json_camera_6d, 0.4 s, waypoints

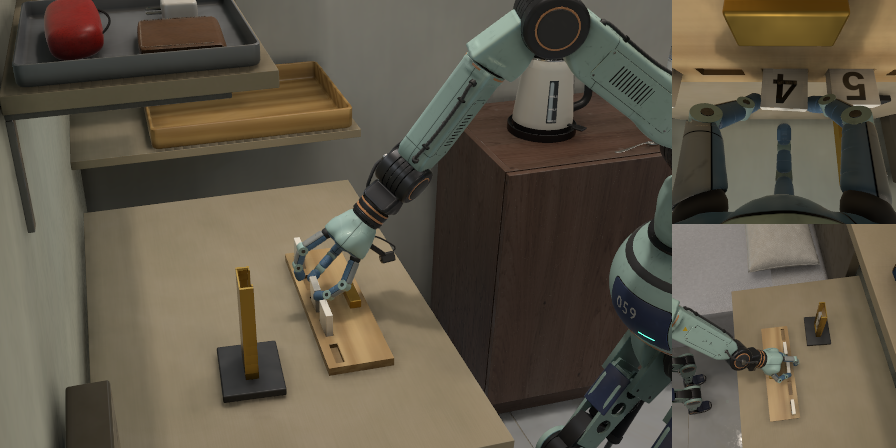R -46 100 1552, -64 73 22, -15 16 -97, 43, tips 0 -35 146, 27 19 146, -18 10 142. Camera 1729, -1 -87 -49
{"arm": {"position": [-0.046, 0.100, 1.552], "rotation": [0.751, 0.660, -0.007, -0.152, 0.163, -0.975], "gripper": 0.043, "thumb": [0.000, -0.035, 0.146], "index": [0.027, 0.019, 0.146], "middle": [-0.018, 0.010, 0.142]}}

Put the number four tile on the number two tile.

{"arm": {"position": [-0.050, 0.059, 1.520], "rotation": [0.749, 0.662, -0.007, -0.152, 0.161, -0.975], "gripper": 0.021, "thumb": [0.000, -0.019, 0.142], "index": [0.013, 0.002, 0.139], "middle": [-0.012, 0.007, 0.141]}}
